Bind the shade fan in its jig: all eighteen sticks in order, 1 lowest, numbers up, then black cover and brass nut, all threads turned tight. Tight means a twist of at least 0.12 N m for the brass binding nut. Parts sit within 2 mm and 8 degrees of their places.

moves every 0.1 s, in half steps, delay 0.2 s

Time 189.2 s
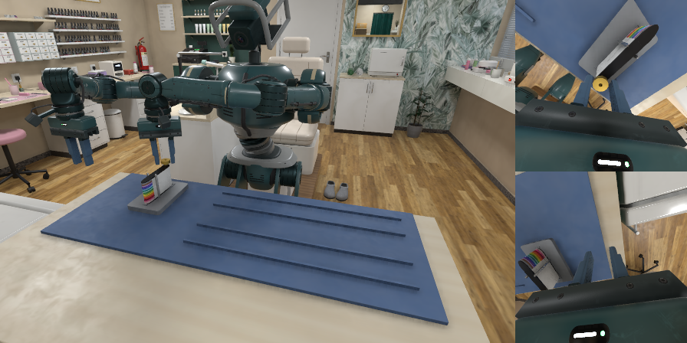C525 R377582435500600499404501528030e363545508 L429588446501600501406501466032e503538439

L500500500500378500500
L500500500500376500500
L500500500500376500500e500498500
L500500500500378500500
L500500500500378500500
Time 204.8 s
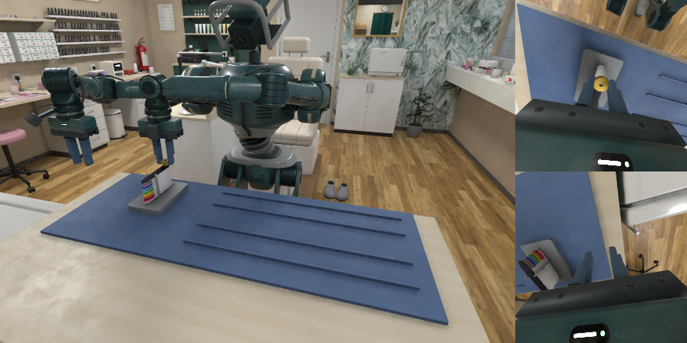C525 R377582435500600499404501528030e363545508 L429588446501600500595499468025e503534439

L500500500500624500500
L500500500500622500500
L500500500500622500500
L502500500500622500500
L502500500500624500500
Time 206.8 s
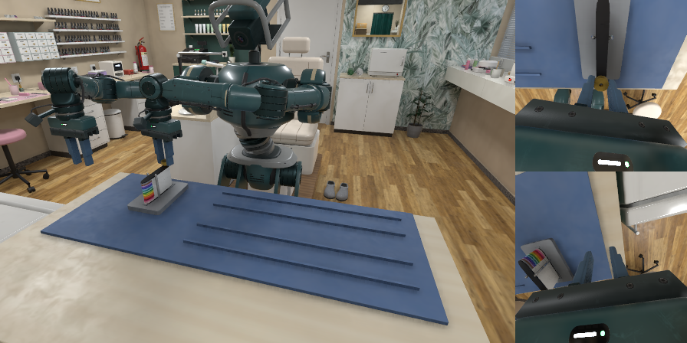C525 R377582435500600499404501528030e363545508 L429588446501600501415500553025e503540438

hold
hold
hold
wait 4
L502500502
hold
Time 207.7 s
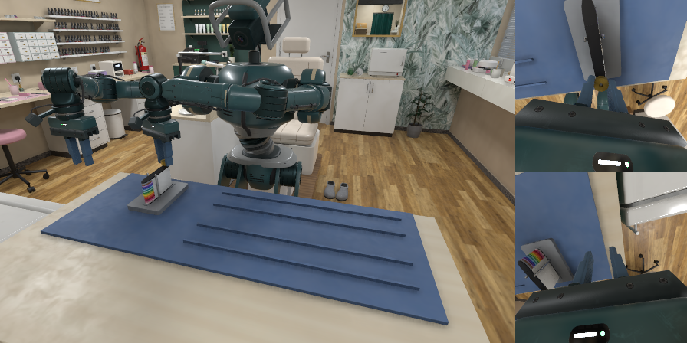C525 R377582435500600499404501528030e363545508 L429588446501600501421500562025e503540438

hold
hold
L500500500500500500521
hold
hold
hold
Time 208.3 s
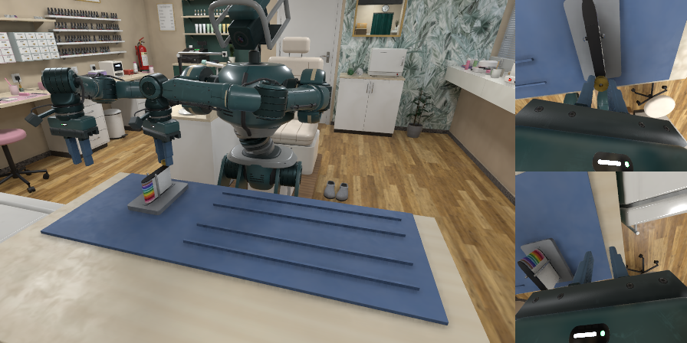C525 R377582435500600499404501528030e363545508 L429588446500600501421500562032e503540438

hold
hold
L500492500
L500480500
L500458500
L500436502
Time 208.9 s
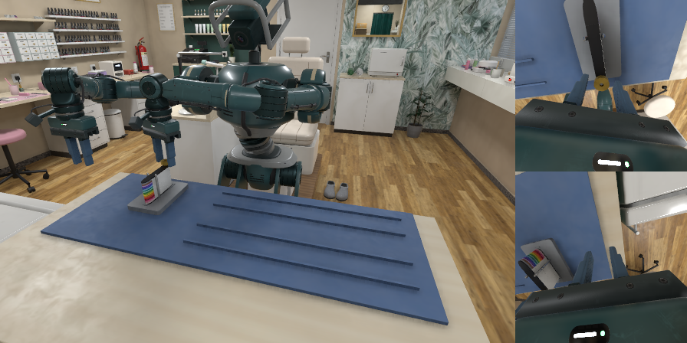C525 R377582435500600499404501528030e363545508 L429588446500600501421500562046e503540438

L500420502500500498500
L500416500e496438522
L500428500e500438522
L502446500e502450518
L502470500e502468512
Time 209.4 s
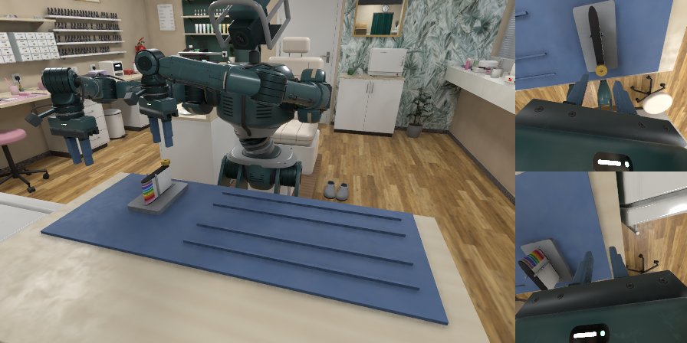C525 R377582435500600499404501528030e363545508 L429569446501600501421500562046e502527443

L500486500
hold
hold
hold
hold
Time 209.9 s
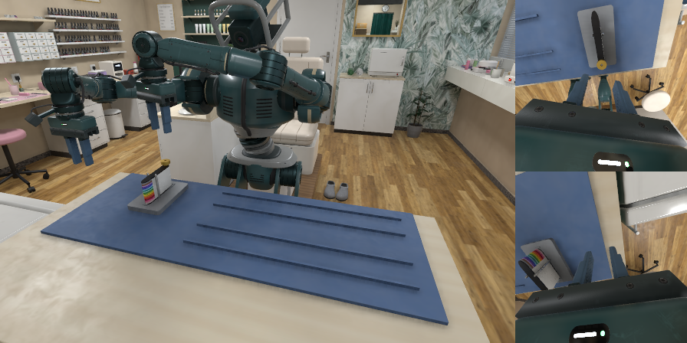C525 R377582435500600499404501528030e363545508 L429563446501600501421500562046e502522444

hold
L500502498
hold
hold
hold
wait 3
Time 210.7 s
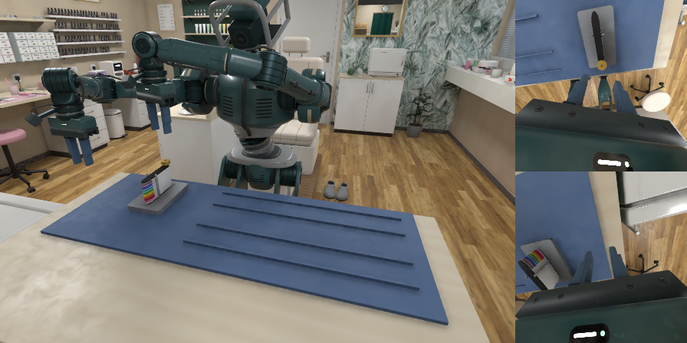C525 R377582435500600499404501528030e363545508 L429563446501600501421500562046e502523444

hold
hold
hold
hold
hold
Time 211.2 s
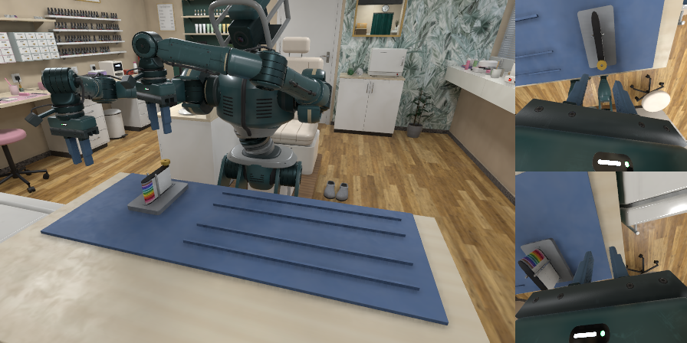C525 R377582435500600499404501528030e363545508 L429563446501600501421500562046e502523444

done
